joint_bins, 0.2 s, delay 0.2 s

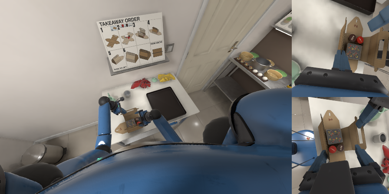R joints -23 -19 120 19 -74 -81, 362 -18 139, 28 47 -84, 92 13 38, 92. L joints -4 6 94 27 -101 109, 457 89 120, -7 -44 -90, -98 -13 15, 2. Torso joints 845. Base. Camera 97 -15 906, 51 -12 -85, -23 -97 0

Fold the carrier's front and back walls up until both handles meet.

130 134 122 129 127 126 249 125 116 142 125 137 127 0 128 128 128 128
